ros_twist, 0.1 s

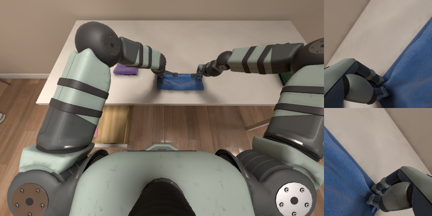R 577 -223 822, 0 1 -100, 100 -3 0, 0, tips 14 31 105, 18 44 106, 3 42 106, -10 38 103. L 587 0 823, -1 1 -100, -100 4 1, 0, tips 12 -32 105, 18 -45 106, 3 -40 106, -11 -38 102. Base. Head 0 66. Camera 114 -2 1396, 41 0 -91, 0 -100 0

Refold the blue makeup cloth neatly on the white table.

right_twist: {linear: {x: 0.000, y: 0.000, z: 0.000}, angular: {x: 0.00, y: 0.00, z: 0.00}}
right_gripper: {position: 0.000}
right_thumb: {thumb_x: 0.000, thumb_y: 0.000, thumb_z: 0.000}
right_index: {index_x: 0.000, index_y: 0.000, index_z: 0.000}
right_middle: {middle_x: 0.000, middle_y: 0.000, middle_z: 0.000}
right_ring: {ring_x: 0.000, ring_y: 0.000, ring_z: 0.000}
left_twist: {linear: {x: 0.005, y: 0.000, z: -0.003}, angular: {x: 0.00, y: 0.00, z: 0.00}}
left_gripper: {position: 0.000}
left_thumb: {thumb_x: 0.000, thumb_y: 0.000, thumb_z: 0.000}
left_index: {index_x: 0.000, index_y: 0.000, index_z: 0.000}
left_middle: {middle_x: 0.000, middle_y: 0.000, middle_z: 0.000}
left_ring: {ring_x: 0.000, ring_y: 0.000, ring_z: 0.000}
cmd_vel: {linear: {x: 0.000, y: 0.000}, angular: {z: 0.00}}
head: {pan: 0.00, tilt: 0.00}
